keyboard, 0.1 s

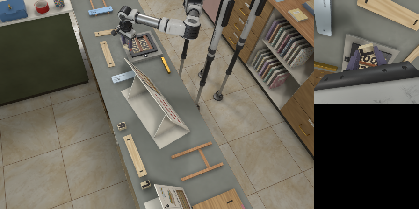R -138 1119 1140, -1 100 -1, -79 0 61, 41. Base. Camera 1212, 3 84 53, 100 -4 0

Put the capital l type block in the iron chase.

> d14 f2 w22 q11 x6
